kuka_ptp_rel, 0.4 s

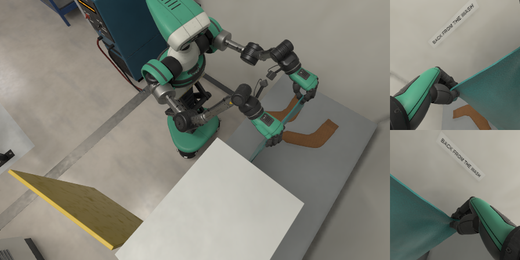R joints 91 17 -29 73 27 -93 21, 662 -172 1317, 34 -1 -94, 94 0 34, 0, tips 15 41 125, 21 51 126, 4 48 126, -12 48 122, -27 49 110. L joints 95 2 -34 65 19 -93 30, 662 47 1316, 34 0 -94, -94 0 -34, 0, tips 14 -44 124, 22 -52 126, 3 -50 127, -12 -47 122, -28 -49 110. Torso joints 282. Base. Camera 636 -535 1993, -30 27 -91, 75 66 -5

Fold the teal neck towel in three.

R: PTP_REL {A1 1.49, A2 -1.95, A3 3.79, A4 1.65, A5 -3.00, A6 -3.05, A7 -1.61}
R: GRIP(0.5)
L: PTP_REL {A1 1.08, A2 -2.53, A3 4.80, A4 1.71, A5 -4.51, A6 -3.24, A7 -2.49}
SET_torso({t1 -30.0})
